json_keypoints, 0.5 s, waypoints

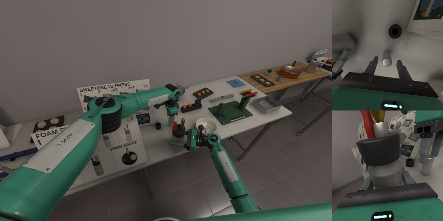R 555 -98 69, 30 94 -14, 95 -30 0, 69. L 705 -94 76, 0 0 -100, 98 21 0, 55. Base. Camera 137 -10 704, 71 -7 -70, -10 -100 0
{"right": {"points": [519.5, -210.8, 86.3, 513.2, -84.2, 69.0, 597.7, -111.0, 69.3]}, "left": {"points": [704.9, -93.9, 195.9, 742.0, -85.6, 76.0, 668.6, -101.5, 75.7]}, "base": [0.0, 0.0, 0.000]}

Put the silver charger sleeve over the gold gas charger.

{"right": {"points": [519.9, -211.1, 85.6, 518.8, -86.2, 68.0, 592.8, -109.6, 68.2]}, "left": {"points": [705.3, -94.0, 184.2, 741.4, -82.4, 64.4, 669.7, -104.7, 64.1]}, "base": [0.0, -0.1, 0.000]}
